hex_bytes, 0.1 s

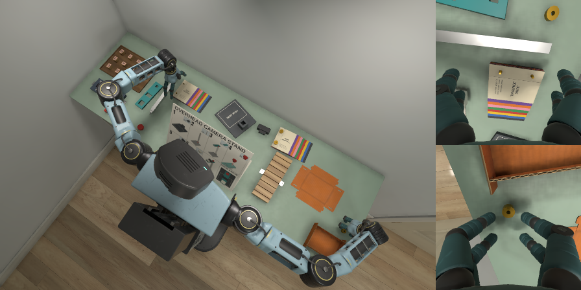R 583 1217 -27, 5 100 6, -76 0 65, 35, tips 19 -26 131, 19 26 131, -19 26 131, -19 -26 131. L -252 1172 709, -1 100 0, 43 1 90, 112, tips 19 76 125, 19 -76 125, -19 -76 125, -19 76 125. Base. Camera 2009, -2 95 30, 100 2 0

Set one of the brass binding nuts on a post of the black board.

80C7FC80E800800800AE2800800800800800800800800800800800800800800800800800800000800800800800800800800800800800800800800800800
